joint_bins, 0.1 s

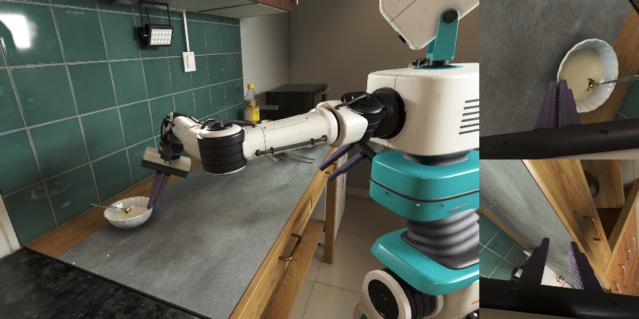R joints 99 11 -113 136 22 -44 53, 259 162 86, 18 79 -59, -91 -9 -41, 36. L joints 117 97 -118 92 63 -82 -10, 356 698 48, 9 41 -91, 11 90 42, 4. Torso joints 393. Camera -477 681 456, 90 -28 -34, -32 -94 -6

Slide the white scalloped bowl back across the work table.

128 128 128 128 128 128 128 71 128 128 128 128 129 128 127 72 128
